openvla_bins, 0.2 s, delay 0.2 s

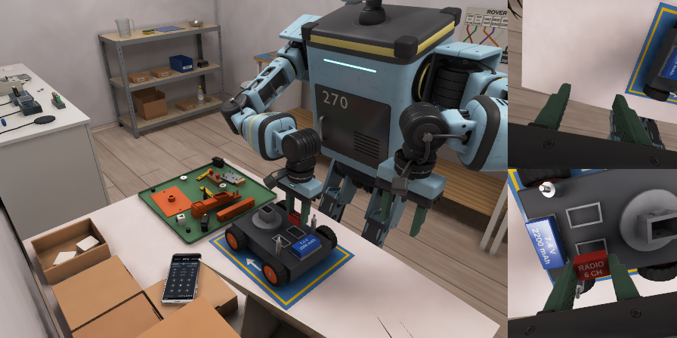R 114 123 940, 2 86 51, -66 -38 65, 39. L 294 107 719, 2 86 51, -66 -37 65, 55. Base. Camera 1517, -2 -86 -51

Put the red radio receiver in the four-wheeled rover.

128 132 130 128 129 128 0 128 128 128 128 128 128 126 128 128 128
